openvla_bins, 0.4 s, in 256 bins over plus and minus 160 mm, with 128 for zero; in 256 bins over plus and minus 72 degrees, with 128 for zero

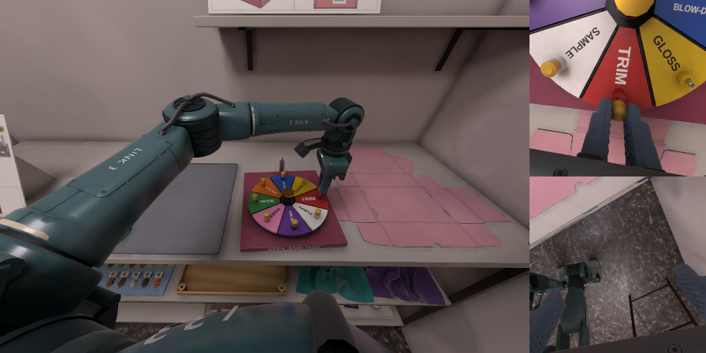R 471 112 248, 0 77 64, 96 17 -21, 110. L 168 30 511, 0 77 64, 4 -64 77, 14. Base. Head 16 40. Camera 1297, 0 -77 -64

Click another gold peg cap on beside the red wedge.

128 128 128 128 128 128 255 129 130 130 128 128 128 0 128 128 128 128 128
